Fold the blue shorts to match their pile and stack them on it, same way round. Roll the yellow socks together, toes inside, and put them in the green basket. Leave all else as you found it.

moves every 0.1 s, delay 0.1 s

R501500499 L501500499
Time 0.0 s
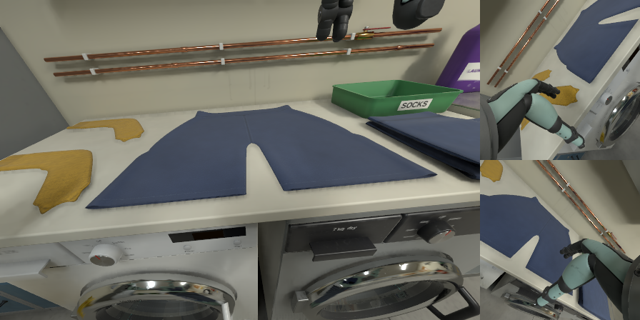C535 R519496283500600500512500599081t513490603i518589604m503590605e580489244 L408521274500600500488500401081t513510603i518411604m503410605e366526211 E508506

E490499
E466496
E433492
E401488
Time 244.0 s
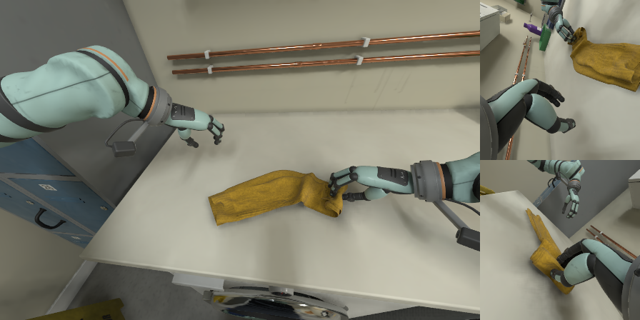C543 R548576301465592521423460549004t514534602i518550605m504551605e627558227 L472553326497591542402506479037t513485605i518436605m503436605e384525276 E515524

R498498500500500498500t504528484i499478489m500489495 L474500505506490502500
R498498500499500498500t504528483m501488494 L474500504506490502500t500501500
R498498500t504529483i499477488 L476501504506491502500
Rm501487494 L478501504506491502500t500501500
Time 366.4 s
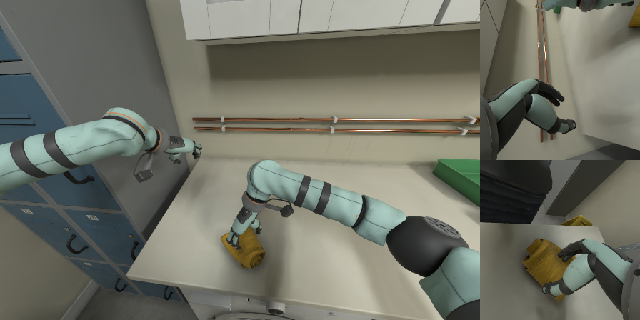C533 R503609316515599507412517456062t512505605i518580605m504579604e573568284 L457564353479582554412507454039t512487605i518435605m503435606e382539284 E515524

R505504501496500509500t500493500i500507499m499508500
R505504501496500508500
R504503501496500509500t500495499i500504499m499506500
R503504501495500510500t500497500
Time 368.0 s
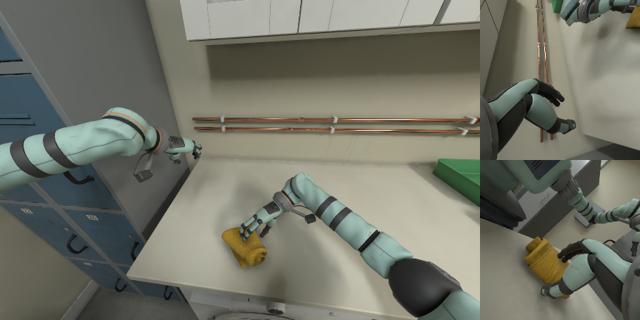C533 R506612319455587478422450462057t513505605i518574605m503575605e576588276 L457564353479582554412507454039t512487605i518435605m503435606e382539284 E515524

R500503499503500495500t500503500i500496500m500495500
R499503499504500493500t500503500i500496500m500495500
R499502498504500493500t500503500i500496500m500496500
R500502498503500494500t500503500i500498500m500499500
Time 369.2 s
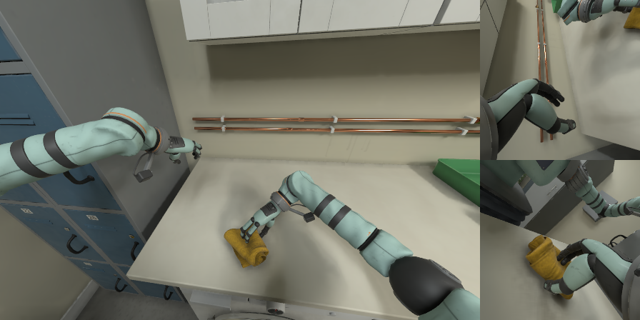C533 R506614319466592483417462459046t513510604i518569605m503569605e577587277 L457564353479582554412507454039t512487605i518435605m503435606e382539284 E515524

Rm500501500
Rm500501501
Rm500500501
Rm500499500
Ri501500500
Rt500502500i500499500m500498499
Rt500506500i500497500m500498500
R499501498499500501500t500502500i500499500m500499500
R498501498499500502500t500502500i500498500
R499500498499500503500t501515498i500489499m500494499
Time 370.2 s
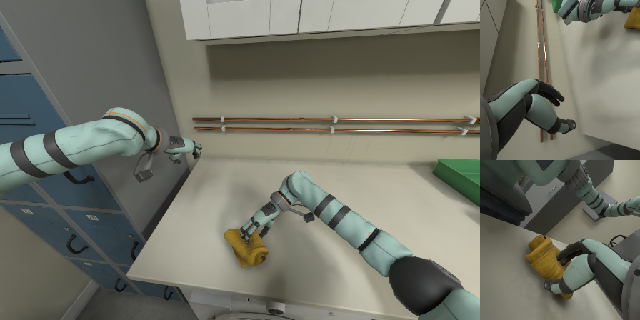C533 R506614319465592482418461459041t513514604i518567605m503567605e576587277 L457564353479582554412507454039t512487605i518435605m503435606e382539284 E515524

R499500498499500503500t502529492i499480496m500489498
R498501498499500503500t504537486i499475493m500486497
R499501498499500502500t503530486i499478492m500486496
R499500499499500502500t503521490i500480493m500489497
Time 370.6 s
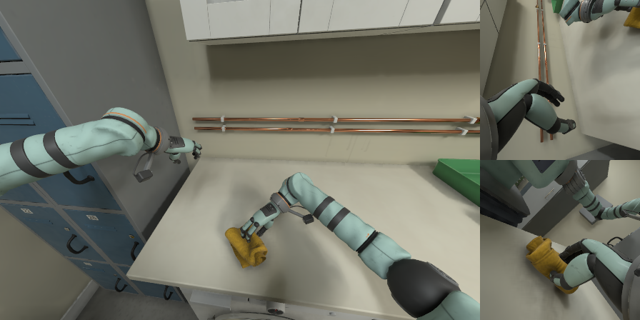C533 R505613318461590480420456460009t514535600i517556604m503557603e576588276 L457564353479582554412507454039t512487605i518435605m503435606e382539284 E515524

R499500499499500502500m501490497
R499500498t503521490i500479493m501489498
R498500498t503523488i499478492m501489497
R498500498501500499500t503524487m500488496
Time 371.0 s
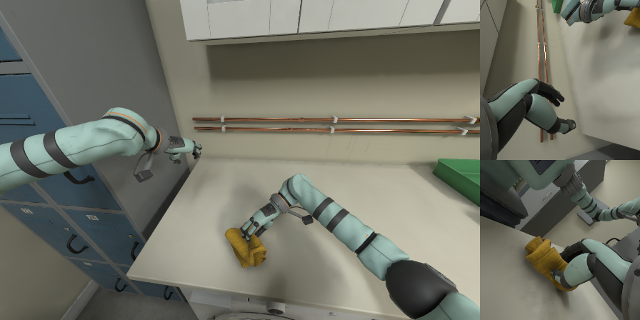C533 R504613318459589479420454461008t514534601i518554604m504555604e575589276 L457564353479582554412507454039t512487605i518435605m503435606e382539284 E515524

R498499497t503525486i497477490m500487495
R498499497501500499500t502527485i493479491m500487495
R498499498501500498500t502528485m500487495
R498498498i496477490m500487495
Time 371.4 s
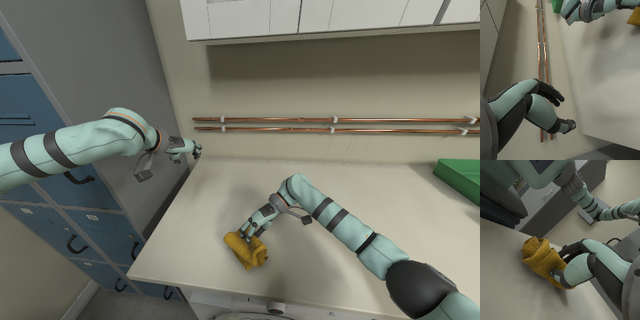C533 R503613317460590480420456460008t513533602i517553605m504554605e575588276 L457564353479582554412507454039t512487605i518435605m503435606e382539284 E515524

R498498498501499499500t505528484i502476489
R498498498501500499500t505529483m501488495
Ri501476489m501487495
Rt504530483
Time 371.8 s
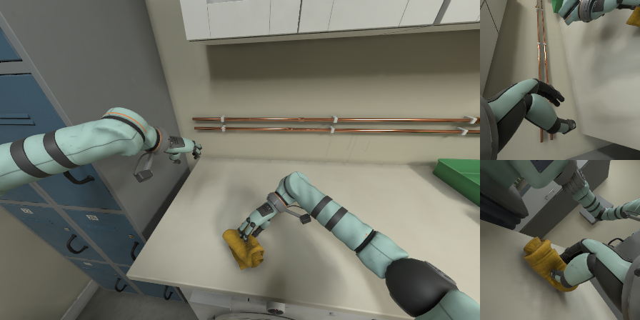C533 R502612317462591481419458460007t515532602i519552605m503552605e575588277 L457564353479582554412507454039t512487605i518435605m503435606e382539284 E515524

hold
Ri498476489m501487494
Rt503531482
Ri498475488
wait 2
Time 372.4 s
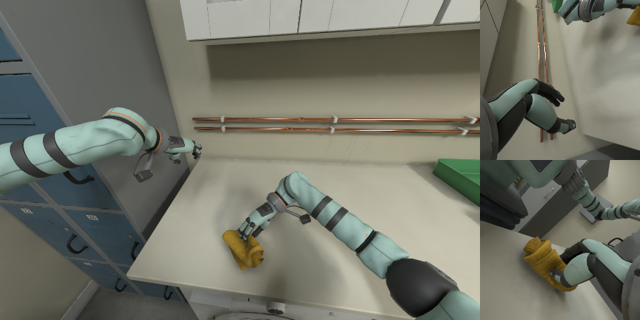C533 R502612317462591481419458460007t514532603i518552605m504552605e575588277 L457564353479582554412507454039t512487605i518435605m503435606e382539283 E515524

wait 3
R501499499501500498500
R503498499502500495500
R504497499503501493500
R504496499504501492500
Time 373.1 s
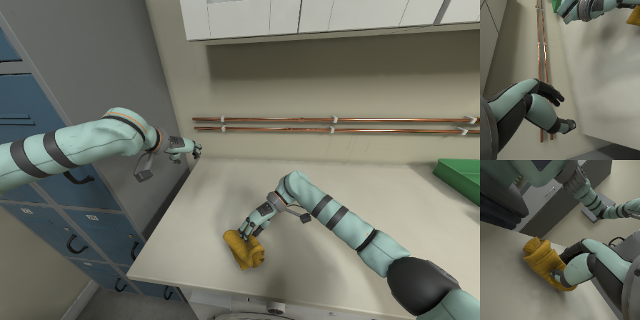C533 R503611317467593483417463459007t514532603i518552605m504552605e577586277 L457564353479582554412507454039t512487605i518435605m503435606e382539283 E515524

R505495499505502490500t504532482
R506494499506502488500m500487494
R507494499506502487500
R508495500506502486500m500487494
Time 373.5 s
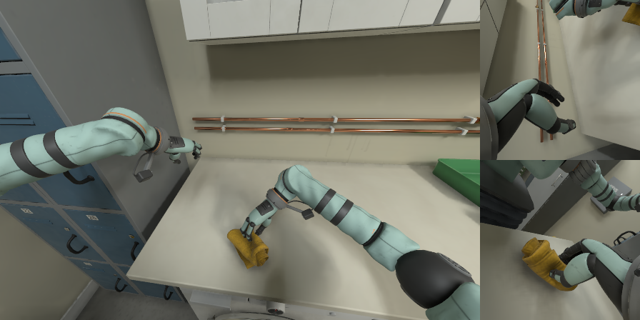C533 R507609317484599493410483460007t514531603i518551605m504551605e580580279 L457564353479582554412507454039t512487605i518435605m503435606e382539283 E515524

R508495500507502486500
R509495499507502486500t504532482i499477489
R510495499506502486500t503531484i499478490m500488495
R512495500505503485500t503530484
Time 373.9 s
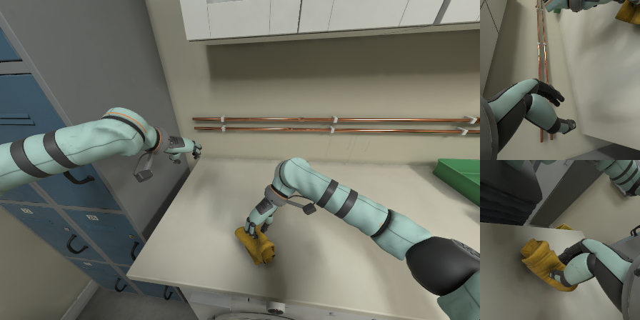C533 R511607318506600503408507462007t514530604i517550605m504550605e582573280 L457564353479582554412507454039t512487605i518435605m503435606e382539284 E515524

R512495499505503485500t503530485i499479491
R512496499506502485500t503529486i500480492m500490496
R510497500506502485500t503527487i499482492
R507498499505502485500t502526488i499484493m500491496
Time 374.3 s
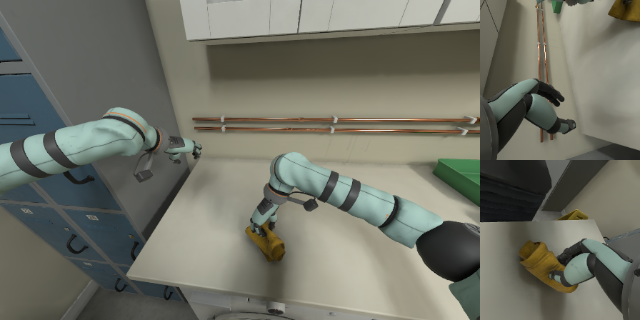C533 R517605318527596510410528467007t513529604i517549605m504549605e582564282 L457564353479582554412507454039t512487605i518435605m503435606e382539283 E515524

R503499498505502485500t502523491i501486494m500493497
R499501498505501485500t502521492i501488495
R494502497505500485500t501519493i498490496m500494498
R491502496506500485500t501518494i500491497m500495498
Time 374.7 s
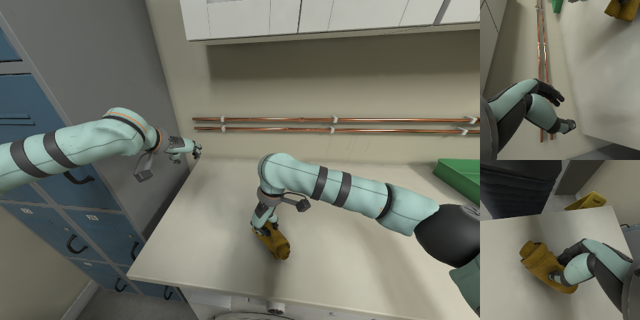C533 R517605318551585517420553473008t513528605i517549605m504549605e576557285 L457564353479582554412507454039t512487605i518435605m503435606e382539284 E515524

R489503495506500485500t501517494
R488504494505500485500m500496498
R488505494505500485500t501516495i499492497
R488505495505500486500t501515495
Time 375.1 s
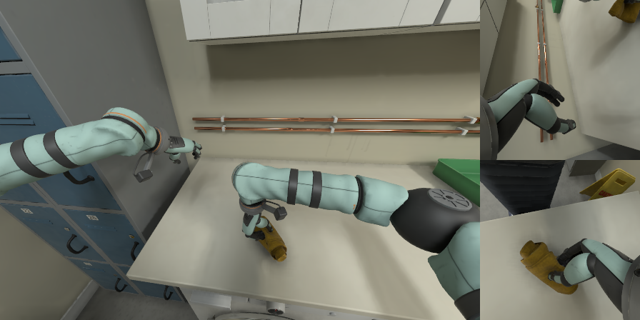C533 R514606317567571522433571477008t513528605i518549605m504549605e563551287 L457564353479582554412507454039t512487605i518435605m503435606e382539284 E515524

R489506496505500487500
R491507495504500487500
R491507495504500489500t501516495
R490506495504500491500
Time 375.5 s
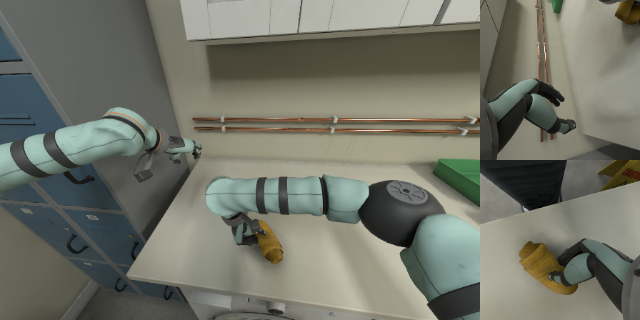C533 R509608315581552527451585483008t513528605i517549605m504549605e550549287 L457564353479582554412507454039t512487605i518435605m503435606e383539284 E515524

R490506495502500494500i500491497
R490506495501500497500
R494504497m500496499
Rt501515495i500492497
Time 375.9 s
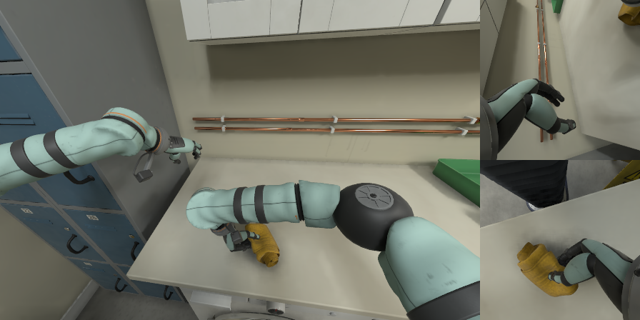C533 R505610314584546528456589485008t513528605i518549605m504549605e543550286 L457564353479582554412507454039t512487605i518435605m503435606e383539284 E515524

Rt501514496i500493498
Rt500513496i500494498m500496499
Rt500512496m500497499
Rt500510497i499495498
Rt500508498i499496499
Rm500498499
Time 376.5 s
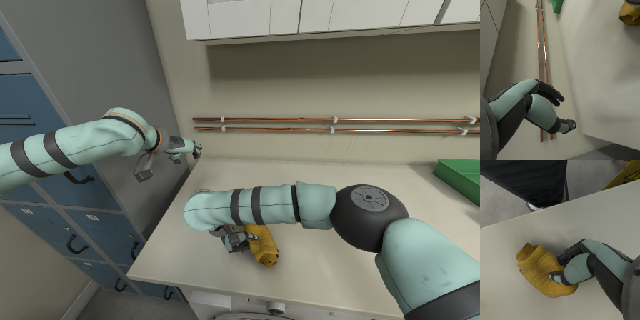C533 R505610314584547528456589485009t513528605i518550606m504549605e543550286 L457564353479582554412507454039t512487605i518435605m503435606e383539284 E515524

Rt500507498i500496499
Rt500507498i500497499
Rt500506498
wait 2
R501500498499500502500t500507498i500496499
R501500498499500505500t500505498i500498499m500499499
R500500499498500507500t500501499i500501500m500502500
R499499499497499509500t500500499i500502500
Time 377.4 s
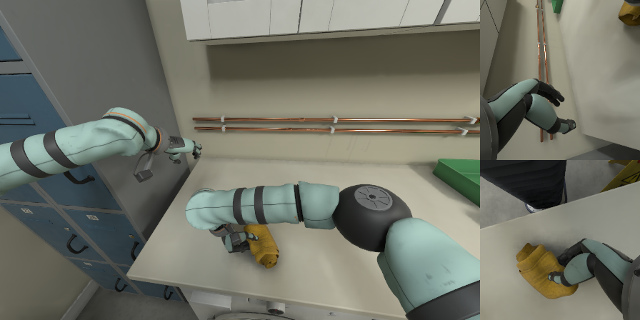C533 R505611314582551527452586484010t513527605i518550606m504550605e546550287 L457564353479582554412507454039t512487605i518435605m503435606e383539284 E515524

R499499498497499510500t500496500i500505500m500506500
R499500498497500510500t500498500i500503500m500503500
R499500498497501510500t499493500i500507499m500507500
R498499498497500510500t499497500i500502500m500501500
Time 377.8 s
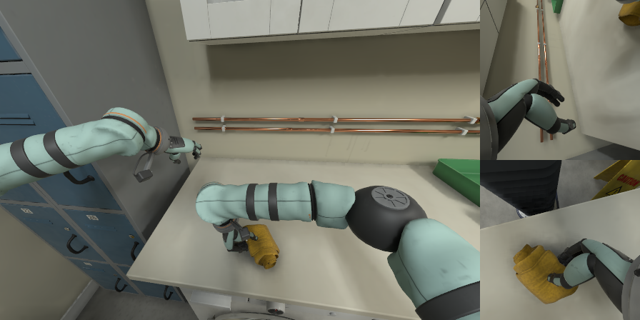C533 R503611313573564525439577480018t513524605i518554606m504555605e553553287 L457564353479582554412507454039t512487605i518435605m503435606e382539284 E515524

R497499498496500513500t500494500i500506500m500506500
R496500497495500515500t500499500i500501500m500501500
R496500497494500516500t500495500i500506500m500506500
R497499498494500517500t500499500i500501500m500501500
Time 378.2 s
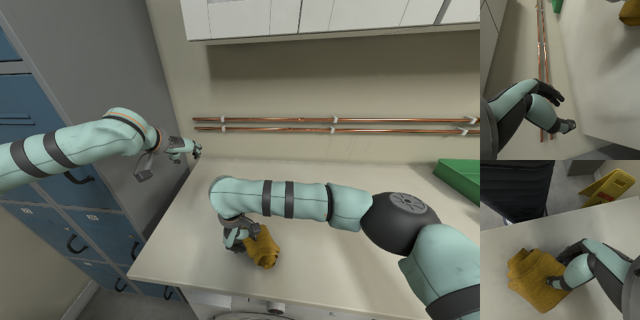C533 R501611313558579520425561475027t512519605i518559606m504559606e561558287 L457564353479582554412507454039t512487605i518435605m503435606e382539284 E515524

R498499498495500517500t500495500i500505500m500505500
R499499498495500516500t500499500i500501500m500501500
R500498499494500516500t500497500i500503500m500503500
R501498499494500517500t500499500i500501500m500501500
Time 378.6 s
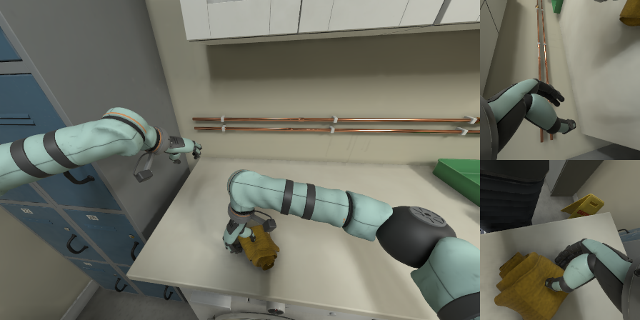C533 R499611312536593513412538470034t512516605i518563606m504563606e570566285 L457564353479582554412507454039t512487605i518435605m503435606e382539284 E515524

R502498499494500517500
R502497500495500516500
R502497500495500516500
R502497499494500516500
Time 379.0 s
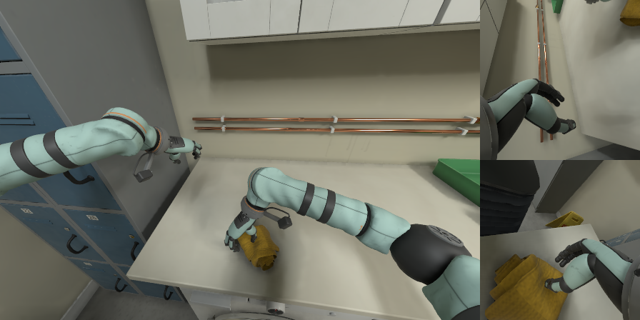C533 R499609312511599504406512468036t512515605i518564606m504564606e577574282 L457564353479582554412507454039t512487605i518435605m503435606e382539284 E515524

R503498500495500516500
R503498500495500516500t501500500
R503499499495500513500
R502499499497500509500
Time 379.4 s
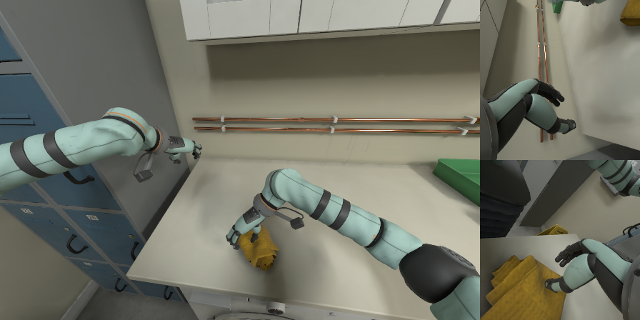C533 R499608312484599495406484469036t513515605i518564606m504564606e580582278 L457564353479582554412507454039t512487605i518435605m503435606e382539284 E515524

R501500499499500505500
R500500499t500500499
hold
R500500499500500500500
